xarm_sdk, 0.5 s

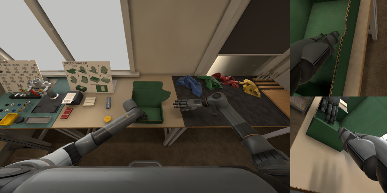R 493 -316 898, 5 13 -99, 29 95 14, 29, tips 58 103 74, 33 144 96, 6 153 101, -22 144 97. L 434 67 836, -28 29 -91, -64 66 40, 28, tips 58 -103 74, 33 -143 96, 6 -153 101, -22 -144 97. Base. Head 0 52. Camera 123 0 1548, 62 0 -79, 0 -100 0
right.set_servo_cartesian([493.2, -315.6, 897.9, 171.8, 0.4, 162.7])
right.set_gripper_position(255)
right.move_thumb(58.4, 102.8, 73.6)
right.move_index(33.4, 143.6, 95.9)
right.move_middle(5.6, 152.7, 101.4)
right.move_ring(-21.9, 144.4, 97.3)
left.set_servo_cartesian([434.3, 66.8, 836.0, 156.2, 0.3, -136.2])
left.set_gripper_position(249)
left.move_thumb(57.9, -102.9, 74.1)
left.move_index(33.3, -142.5, 96.5)
left.move_middle(5.6, -152.7, 101.2)
left.move_ring(-21.9, -144.4, 97.1)
base.move(0.0, 0.0, 0.0)
head.move(0.0, 52.0)

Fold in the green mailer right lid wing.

right.set_servo_cartesian([565.5, -321.2, 886.4, 169.4, 0.5, 160.4])
right.set_gripper_position(253)
right.move_thumb(58.5, 102.7, 73.7)
right.move_index(33.3, 144.9, 94.7)
right.move_middle(5.6, 152.7, 101.3)
right.move_ring(-21.9, 143.6, 96.9)
left.set_servo_cartesian([433.5, 67.7, 832.1, 154.5, -0.1, -136.2])
left.set_gripper_position(250)
left.move_thumb(58.3, -103.1, 74.4)
left.move_index(33.1, -143.3, 96.0)
left.move_middle(5.6, -151.6, 102.3)
left.move_ring(-22.0, -144.4, 96.6)
head.move(-0.1, 52.0)
